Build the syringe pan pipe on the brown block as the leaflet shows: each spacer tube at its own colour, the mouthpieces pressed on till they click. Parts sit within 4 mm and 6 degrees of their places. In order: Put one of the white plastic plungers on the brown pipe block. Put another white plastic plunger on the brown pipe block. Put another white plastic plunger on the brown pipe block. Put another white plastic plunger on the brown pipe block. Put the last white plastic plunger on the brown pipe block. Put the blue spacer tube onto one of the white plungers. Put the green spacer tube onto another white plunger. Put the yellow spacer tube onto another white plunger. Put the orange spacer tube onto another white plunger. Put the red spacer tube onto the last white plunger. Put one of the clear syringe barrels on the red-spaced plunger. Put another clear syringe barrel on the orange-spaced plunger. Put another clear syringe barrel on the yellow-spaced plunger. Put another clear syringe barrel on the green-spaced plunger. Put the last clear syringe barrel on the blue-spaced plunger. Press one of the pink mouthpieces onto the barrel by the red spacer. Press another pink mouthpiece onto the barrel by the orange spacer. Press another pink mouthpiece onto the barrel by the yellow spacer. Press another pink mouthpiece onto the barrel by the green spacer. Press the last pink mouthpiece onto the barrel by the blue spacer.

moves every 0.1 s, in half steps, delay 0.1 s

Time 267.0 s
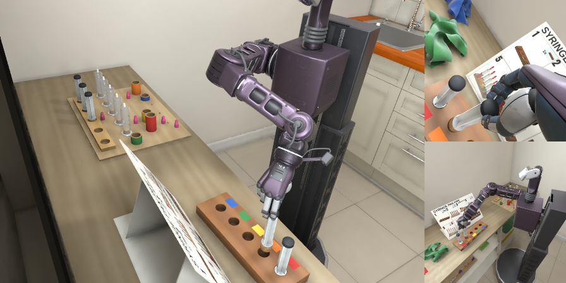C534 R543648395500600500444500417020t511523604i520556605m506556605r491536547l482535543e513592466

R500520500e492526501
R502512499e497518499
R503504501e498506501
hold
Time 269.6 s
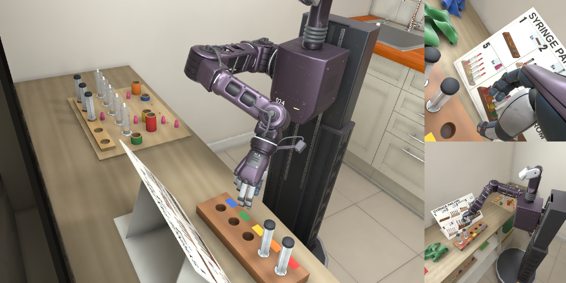C534 R527647409499600498445498416039t513514604i520565605m506565605r491534552l482533547e495590479

R422498579502498499500l501500501e429488589
R424498578r500500502l500500501e438492590
R422498579l500500502
R422498579
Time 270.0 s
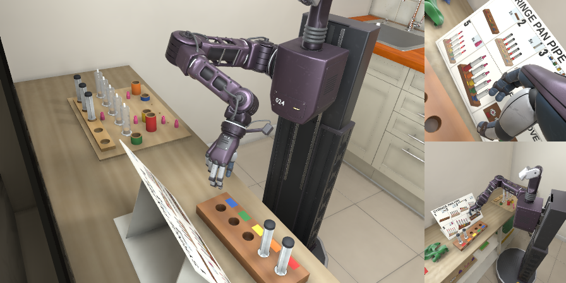C534 R510647425500600499446499416039t513513604i520565605m506565605r491534555l482533549e481589498

R424498578502498499500
R424496578e466504607
R424496578e475498610
R424496578
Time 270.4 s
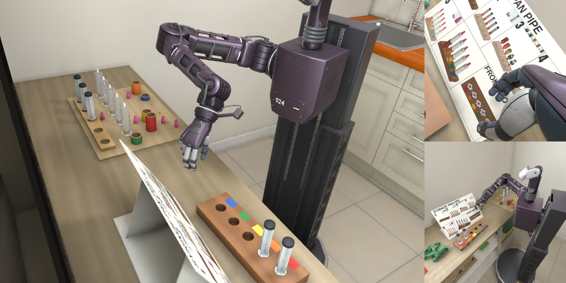C534 R496646440500600499447499415039t513513604i520565605m506565605r491534555l482533550e475590515

R425498575501498502500
R423498576
R423498576
R422496579502500499500
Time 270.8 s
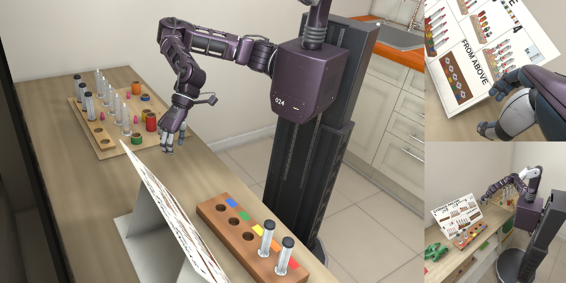C534 R479646456500600499448499415039t513513604i520565605m506565605r491534555l482533550e472592538

R422496579502498499500e518516593
R425496575e522514586
R423498576e524516574
R423498576
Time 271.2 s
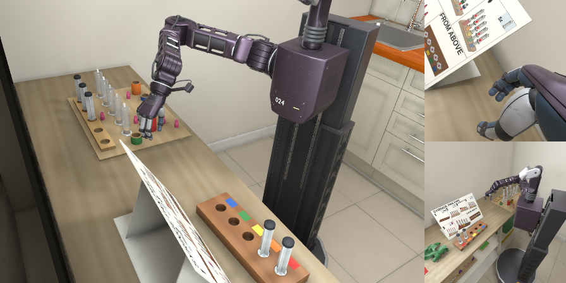C534 R462646472500600499449499414039t513513604i520565605m506565605r491534555l482533550e475596558

R423496576500498500500
R423496576
R421498577
R423498576501498502500
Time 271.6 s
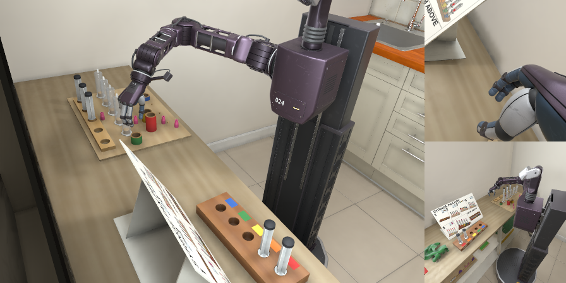C534 R445645488501600499450500414039t513513604i520565605m506565605r491534555l482533550e480600570

R423496576
R423496576
R423498576
R423496576503498501500
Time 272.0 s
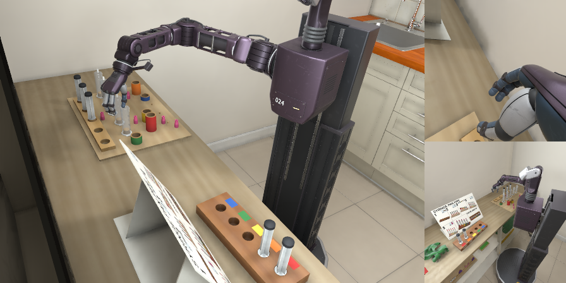C534 R429645504501600499450499413039t513513604i520565605m506565605r491534555l482533550e483602575

R423496576
R424496573e486488473
R430498567501498502500
R440496557
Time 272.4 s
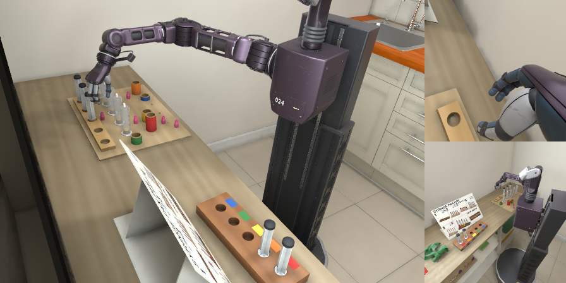C534 R412644520501600499451500413039t513513604i520565605m506565605r491534555l482533550e481602572

R458498542
R473498526
R489498512
hold
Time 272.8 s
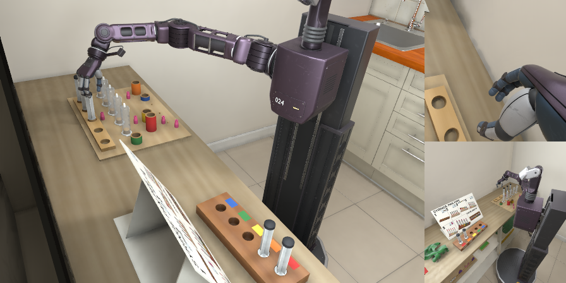C534 R404644528500600499452500412039t513513604i520565605m506565605r491534555l482533550e478601565

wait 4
R503498497
hold
hold
hold
B499496500
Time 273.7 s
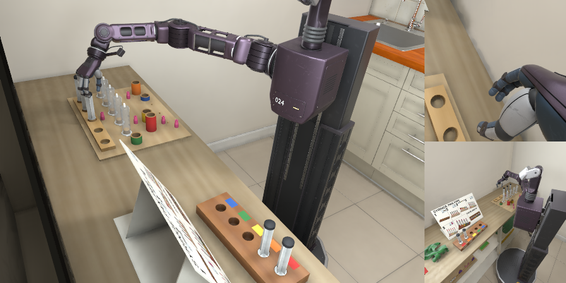C534 R403644528500600500452500412039t513513604i520565605m506565605r491534555l482533550e477601565

B496486500
B492474500
B489464500
B488459500
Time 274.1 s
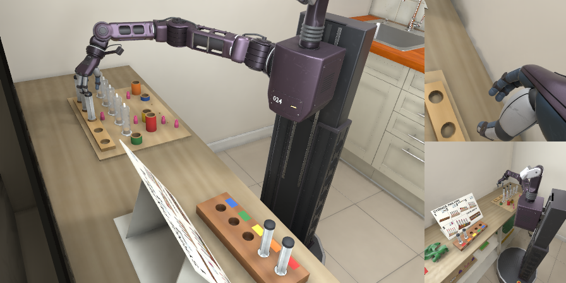C534 R400644535500600500452500412039t513513604i520565605m506565605r491534555l482533550e472601573

B489461500
B491469500
B495481500
hold
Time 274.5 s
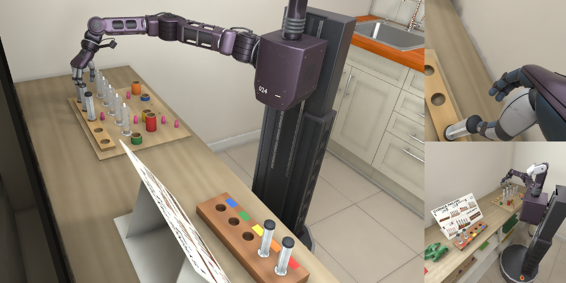C534 R392644549500600499452500412039t513513604i520565605m506565605r491534555l482533550e466601585

hold
hold
hold
hold
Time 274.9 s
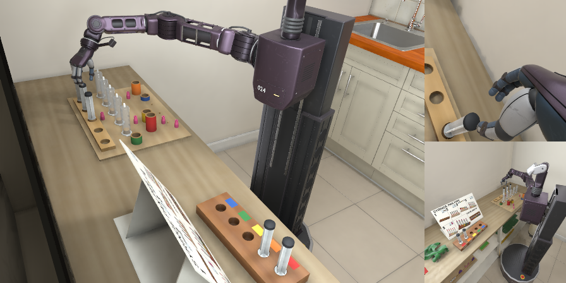C534 R392644549500600500452500412039t513513604i520565605m506565605r491534555l482533550e465600586

hold
hold
hold
hold
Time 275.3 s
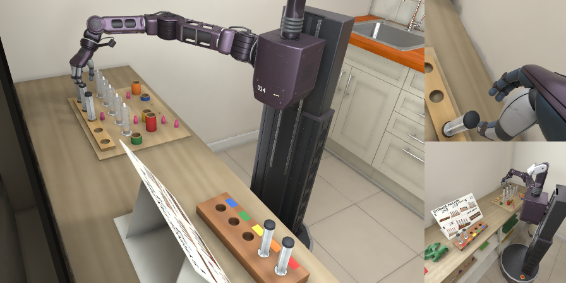C534 R391644549500600500452500412039t513513604i520565605m506565605r491534555l482533550e465601586

hold
R504510501t500503500i499499500m500498500
R505522502t500509499i499496500m499496499r500500499l500500499
R504536505t500504500i499498500m500498499r501500500l501500500
